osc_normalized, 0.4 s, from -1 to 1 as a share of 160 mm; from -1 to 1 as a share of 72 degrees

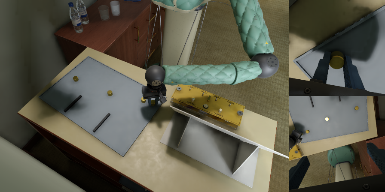R 736 -80 1364, 0 0 -100, 0 -100 0, 110. L 710 223 856, 0 0 -100, 69 -72 0, 25. Camera 1184 457 1660, -49 -30 -82, -53 85 1

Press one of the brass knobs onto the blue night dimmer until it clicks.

[0.000, 0.000, 0.000, 0.000, 0.000, 0.000, -1.00, -0.018, 0.034, 0.284, 0.000, 0.000, 0.000, 0.99]
